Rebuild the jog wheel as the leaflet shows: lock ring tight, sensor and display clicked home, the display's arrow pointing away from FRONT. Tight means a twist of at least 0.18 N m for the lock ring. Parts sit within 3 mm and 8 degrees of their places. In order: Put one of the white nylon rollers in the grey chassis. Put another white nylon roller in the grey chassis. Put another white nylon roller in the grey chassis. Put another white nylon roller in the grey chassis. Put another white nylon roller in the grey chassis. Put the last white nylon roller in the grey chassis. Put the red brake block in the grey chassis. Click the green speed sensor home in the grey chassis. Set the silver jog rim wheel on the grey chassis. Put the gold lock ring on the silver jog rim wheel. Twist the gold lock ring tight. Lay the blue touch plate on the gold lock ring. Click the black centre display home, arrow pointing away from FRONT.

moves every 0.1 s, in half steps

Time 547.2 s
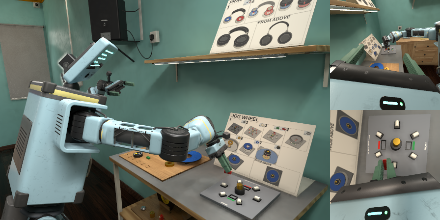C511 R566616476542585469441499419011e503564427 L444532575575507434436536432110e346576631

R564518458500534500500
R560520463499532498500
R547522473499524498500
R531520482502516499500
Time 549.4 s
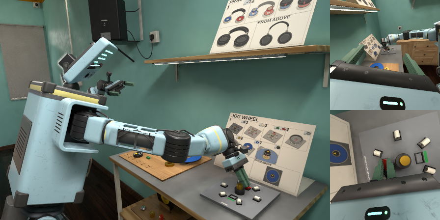C511 R579628466535585460424500435011e505569437 L444532575575507434436536432110e346576631

R500502500500500500506
hold
hold
R500496500
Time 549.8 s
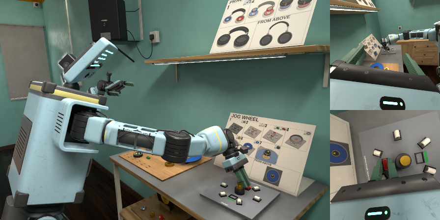C511 R579628466535585460424500435017e505569437 L444532575575507434436536432110e346576631

R500492500
R498482501
R498472504
R486466512500494500500
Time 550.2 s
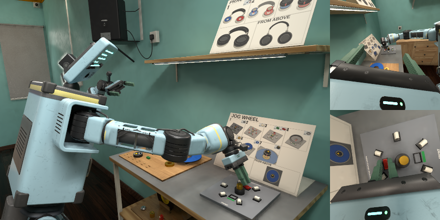C511 R579625466535585460424500435017e505568436 L444532575575507434436536432110e346576631

R468468528500486500500
R449472543500480500500
R435476559500474500500e498486480
R426480568499470498523
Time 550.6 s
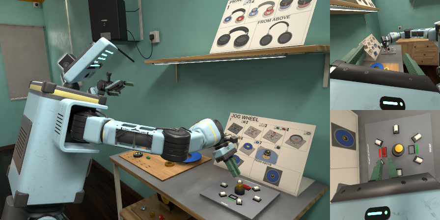C511 R569619475540585466434501424017e504565431 L444532575574507434436536432110e346576631

R425484569497468499500
R422488568498468501500
R423490570500468500500
R421492571500468500500
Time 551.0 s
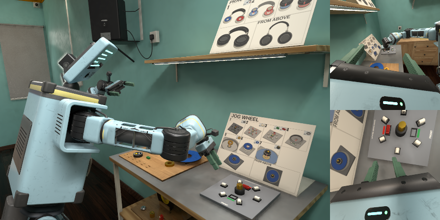C511 R553615491548584476454500411040e504565431 L444532575574507434436536432110e346576631

R421494571500470500500
R421494571500468500500e505500529
R423496570500468500500
R421496571500468500500
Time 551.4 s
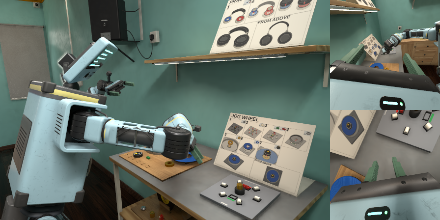C511 R536614506553584488477500403040e505566436 L444532575575507434436536432110e346576630

R419500572498468501500
R419500572500468500500
R419500572500470500500e503506554
R421502571500470500500e502506559
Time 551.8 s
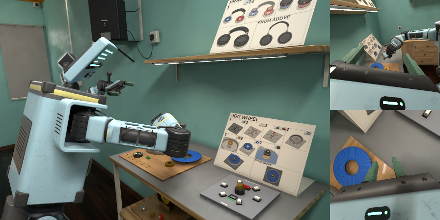C511 R519614521555584500500500400040e506568447 L444532575575507434436536432110e346576630

R421502571500468500500e498508561
R418506570500468500500e495512563
R418504570500468500500e492510567
R417510571500468500500e489512569
